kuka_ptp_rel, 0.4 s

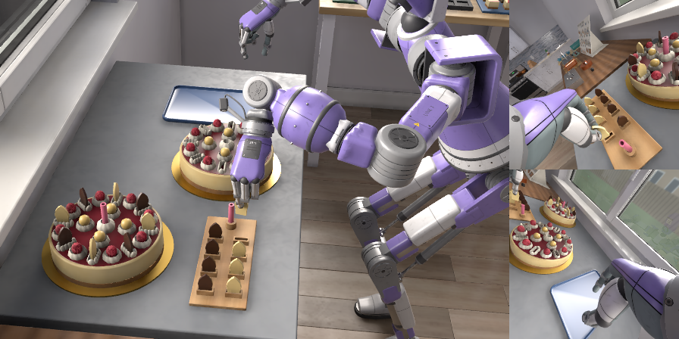R joints 136 65 -83 129 -101 74 -134, 477 -172 972, 0 0 -100, 94 34 0, 25, tips 15 19 125, 15 75 126, 6 43 74, -10 40 66. L joints 118 57 -75 98 51 -111 103, 559 374 910, 0 0 -100, -30 -95 0, 0, tips 15 -39 124, 16 -55 125, 6 -44 69, -10 -41 61. Torso joints 307. Base. Camera 678 1414 1756, -11 -80 -59, -99 10 4

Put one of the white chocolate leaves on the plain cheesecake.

R: GRIP(24.6)
L: PTP_REL {A1 7.74, A2 -3.29, A3 -4.06, A4 7.43, A5 5.10, A6 1.68, A7 -4.49}
L: GRIP(0.5)
L: SET_middle({middle_x 0.0, middle_y -0.1, middle_z -1.4})
